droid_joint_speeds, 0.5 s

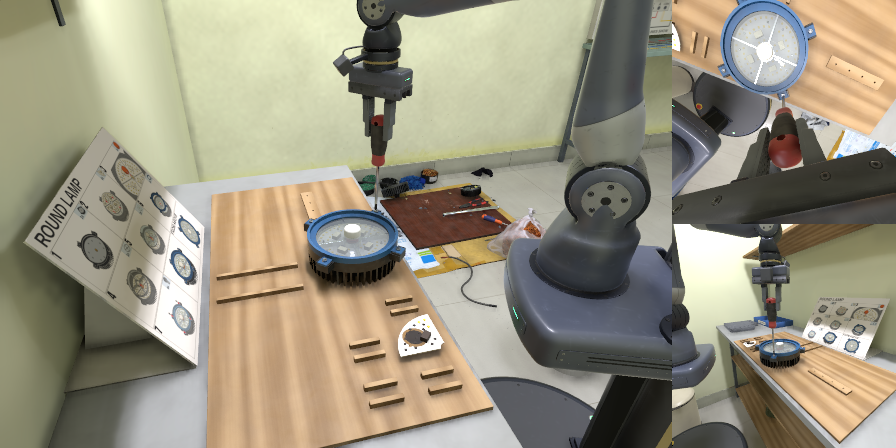R joints 18 16 86 0 78 100, 438 -123 250, 0 0 -100, 88 -47 0, 31. Torso joints 501. Camera 384 696 545, 15 -84 -52, -99 -16 -2

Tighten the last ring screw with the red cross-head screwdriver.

[0.00, 0.01, -0.01, 0.01, 0.00, -2.11, 0.80, 0.000]
